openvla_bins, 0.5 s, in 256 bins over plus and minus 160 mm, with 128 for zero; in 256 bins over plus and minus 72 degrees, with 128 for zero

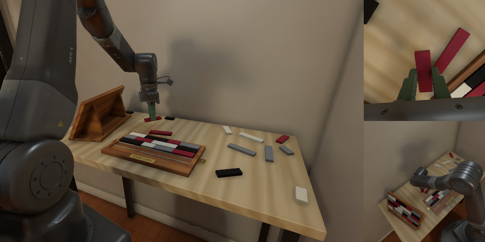R -128 -20 796, 3 90 43, 38 39 -84, 23. Base. Camera 342, 0 -93 -37

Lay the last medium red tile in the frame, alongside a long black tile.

86 160 49 137 173 149 32 128 128 128
